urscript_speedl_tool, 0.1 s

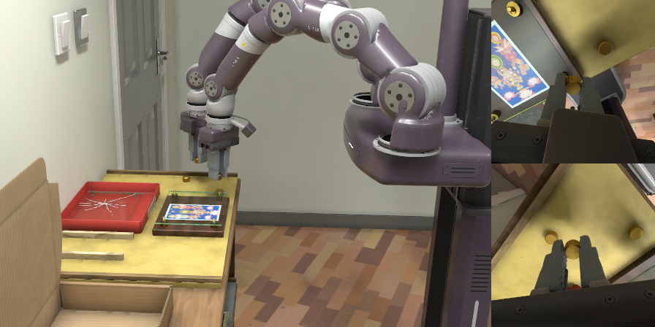R -121 523 1606, -1 100 0, 77 1 -64, 19. L -63 520 1468, -3 100 2, 70 1 72, 20. Base. Camera 613, 0 32 95, 100 -1 0

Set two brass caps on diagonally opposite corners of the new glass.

speedl(in_tool([-0.105, 0.019, -0.006, -0.05, 0.03, -1.32]), a=5) # right
rq_move(255) # right
speedl(in_tool([-0.055, -0.106, -0.003, 0.03, -0.06, -1.94]), a=5) # left
rq_move(255) # left
set_base([0.000, 0.000, 0.00])
